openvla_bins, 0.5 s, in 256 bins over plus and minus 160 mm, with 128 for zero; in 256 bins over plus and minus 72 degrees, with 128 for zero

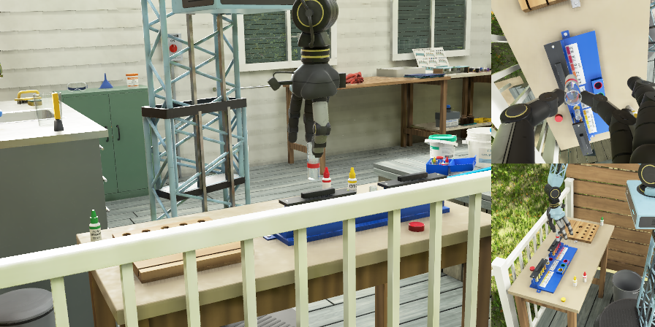R 151 -43 1249, 3 96 28, -12 -28 95, 20, tips 0 -24 175, 30 94 176, 0 20 178, -30 96 175. Camera 432, -5 -98 -21

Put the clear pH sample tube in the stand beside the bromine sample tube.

192 128 148 127 116 125 9 128 128 128 128 128 128 128 128 128 128 127 129
